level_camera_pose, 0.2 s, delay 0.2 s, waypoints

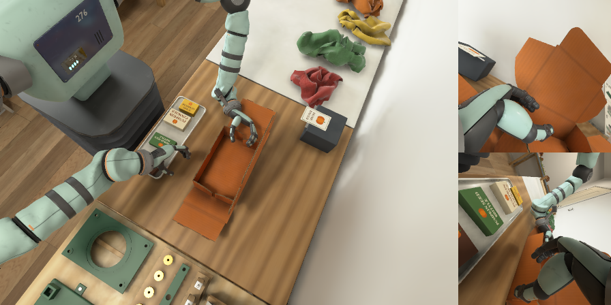R -113 701 248, 42 90 -15, 60 -15 79, 53, tips 13 8 105, 17 72 105, 4 74 105. L 77 710 335, -22 9 -97, -97 12 23, 36, tips 18 -17 104, 18 -64 105, 5 -68 106. Base. Camera 780, 5 92 38, 100 -6 0
R472675312542590485560485579053t500500500i500500500m500500500 L519678334478509403403512523036t500500500i500500500m500500500 B500500500

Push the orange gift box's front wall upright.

R464674291536593503555477580053t500499500i500499500m500498500 L519679334478507403403512522038t495502500m498501500
